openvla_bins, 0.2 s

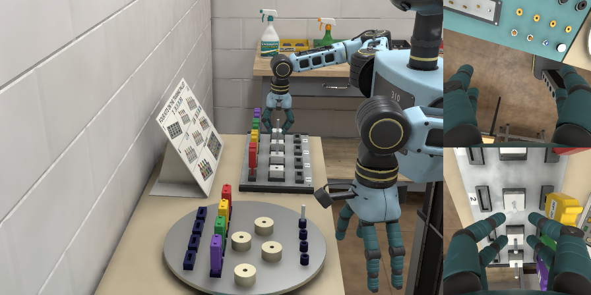R 190 -66 1828, -1 89 45, -99 -6 9, 29, tips 19 -23 131, 19 22 131, -19 22 131, -19 -21 131. L 227 168 837, 2 91 42, -16 -41 90, 112, tips 19 66 131, 19 -66 131, -19 -66 131, -19 66 131. Base. Camera 843, -2 -91 -42

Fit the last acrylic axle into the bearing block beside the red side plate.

114 130 102 131 132 129 67 128 128 128 128 128 128 128 128 128 128 128 128 128 128 128 128 128 128 255 128 128 128 128 128 128 128 128 128 128 128 128 128 128 128
